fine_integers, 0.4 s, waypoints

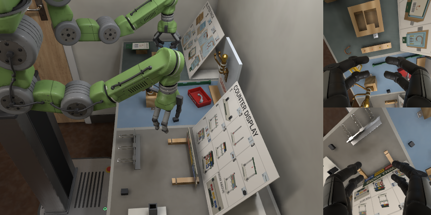R 476 -153 191, 0 0 -100, 53 85 1, 70, tips 18 -43 147, 18 43 147, -18 43 147, -18 -42 146. L 507 376 182, 0 0 -100, 98 -21 0, 32, tips 18 24 130, 18 -24 130, -18 -24 131, -18 24 130. Base. Camera 423 -817 887, 3 72 -69, 100 -5 0
47647,-15277,19112,8592,30211,80,6972,1798,-4305,14669,1842,4267,14661,-1842,4275,14681,-1842,-4241,14637,50712,37581,18151,24437,19734,-1,3240,1843,2403,13043,1842,-2437,13037,-1842,-2401,13057,-1842,2358,13049,0,0,0

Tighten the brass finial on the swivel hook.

47674,-15615,19070,8585,30186,-18,7028,1800,-4329,14670,1842,4304,14662,-1842,4256,14672,-1842,-4275,14639,50692,37599,18154,24437,19734,-13,3229,1843,2452,13019,1842,-2455,13081,-1842,-2411,13048,-1842,2341,13061,10,3,1
